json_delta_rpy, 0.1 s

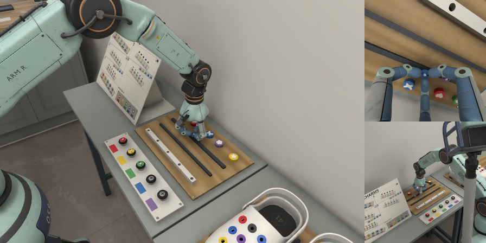R 569 90 21, 0 0 -100, -7 100 0, 15, tips 0 -17 132, 14 8 133, -13 7 132. Base. Camera 240 -521 640, 33 71 -63, 90 -43 -2

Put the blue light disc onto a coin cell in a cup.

{"arm": {"position": {"x": -5.7, "y": -3.4, "z": 7.1}, "grip": 0.00}}
